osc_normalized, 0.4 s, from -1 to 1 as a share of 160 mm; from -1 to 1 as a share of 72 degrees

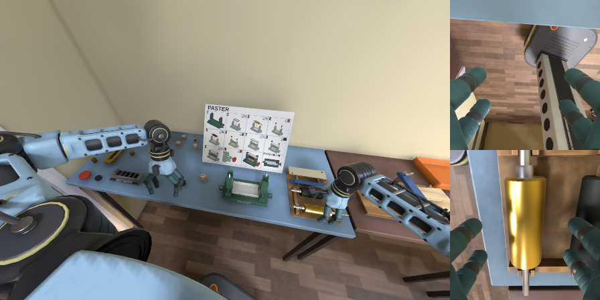R 533 -170 54, 0 -1 -100, 95 31 0, 82, tips 19 -49 131, 19 49 131, -19 49 131, -19 -49 131. L 281 372 136, -32 -13 -94, 37 -93 0, 74, tips 19 45 131, 19 -45 131, -19 -45 131, -19 45 131. Base. Camera 125 40 638, 62 34 -71, 48 -88 0

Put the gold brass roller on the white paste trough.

[0.002, 0.003, -0.106, 0.009, -0.002, 0.000, 0.03, 0.000, 0.092, 0.001, 0.000, -0.084, 0.000, 0.000, -0.088, 0.001, 0.000, 0.088, 0.001, 0.000, 0.000, 0.000, 0.000, 0.000, 0.000, -0.34, 0.000, 0.000, 0.000, 0.000, 0.000, 0.000, 0.000, 0.000, 0.000, 0.000, 0.000, 0.000, 0.000, 0.000, 0.000]
